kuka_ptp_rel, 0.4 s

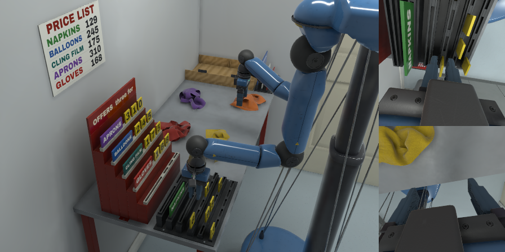R joints 24 -4 118 0 -114 -23, 371 -342 213, 0 0 -100, 0 -100 0, 94. L joints 19 -5 106 0 -101 -109, 386 322 140, 1 0 -100, -100 -1 -1, 18. Torso joints 845. Base. Camera 66 1286 1097, 28 -79 -54, -94 -34 1

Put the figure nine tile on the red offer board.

R: PTP_REL {A1 0.01, A2 -0.04, A3 0.06, A4 0.00, A5 0.00, A6 -0.01}
L: PTP_REL {A1 1.96, A2 -6.36, A3 -1.28, A4 0.02, A5 7.66, A6 -1.94}
